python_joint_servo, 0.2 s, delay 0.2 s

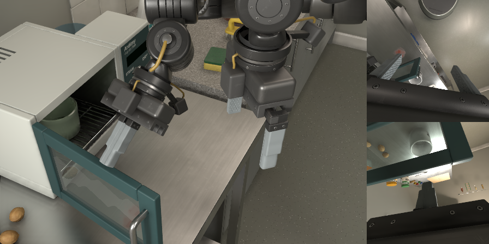R joints 79 37 -63 106 -67 -27 111, 652 -137 284, 63 43 -65, -56 83 0, 0. L joints 148 -12 -131 94 -27 52 -155, 455 -43 374, 0 0 -100, 0 100 0, 110. Torso joints 850. Camera 675 359 779, -22 -72 -65, -96 29 0
right.servo_j([1.376, 0.638, -1.093, 1.846, -1.162, -0.476, 1.935])
right.gripper.move(0.000)
left.servo_j([2.579, -0.212, -2.292, 1.646, -0.478, 0.907, -2.697])
left.gripper.move(0.110)
torso.move(0.850)

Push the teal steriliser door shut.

right.servo_j([1.350, 0.528, -1.144, 1.640, -1.030, -0.491, 1.773])
left.servo_j([2.583, -0.213, -2.290, 1.644, -0.479, 0.912, -2.695])
torso.move(0.848)
